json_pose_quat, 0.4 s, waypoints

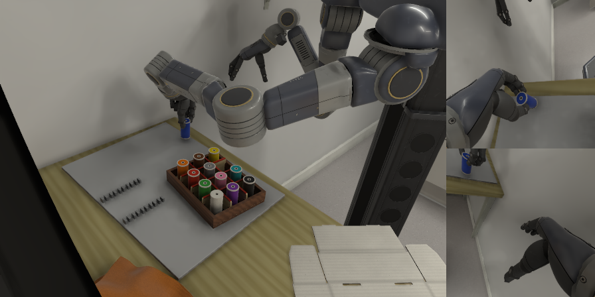R 325 -316 111, 0 0 -100, 100 0 0, 96, tips 15 -12 123, 21 106 124, 4 106 125, -13 107 122, -28 104 102. L 515 -53 74, 0 0 -100, 22 98 0, 22, tips 15 -28 124, 24 -66 125, 6 -66 125, -9 -40 63, -21 -39 57. Base. Camera 384 872 627, 1 -82 -57, -100 -5 5
{"right": {"position": [0.325, -0.316, 0.111], "rotation": [0.001, -0.707, -0.707, 0.000], "gripper": 0.096, "thumb": [0.015, -0.012, 0.123], "index": [0.021, 0.106, 0.124], "middle": [0.004, 0.106, 0.125], "ring": [-0.013, 0.107, 0.122], "little": [-0.028, 0.104, 0.102]}, "left": {"position": [0.515, -0.053, 0.074], "rotation": [0.001, -0.109, -0.994, -0.001], "gripper": 0.022, "thumb": [0.015, -0.028, 0.124], "index": [0.024, -0.066, 0.125], "middle": [0.006, -0.066, 0.125], "ring": [-0.009, -0.040, 0.063], "little": [-0.021, -0.039, 0.057]}, "base": [0.000, 0.000, 0.000]}

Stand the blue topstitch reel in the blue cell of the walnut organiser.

{"right": {"position": [0.324, -0.316, 0.112]}, "left": {"position": [0.497, -0.028, 0.135], "rotation": [0.001, -0.109, -0.994, 0.000], "gripper": 0.008, "thumb": [0.017, -0.050, 0.117], "index": [0.022, -0.054, 0.122], "middle": [0.006, -0.055, 0.121], "ring": [-0.010, -0.040, 0.058], "little": [-0.020, -0.040, 0.053]}}
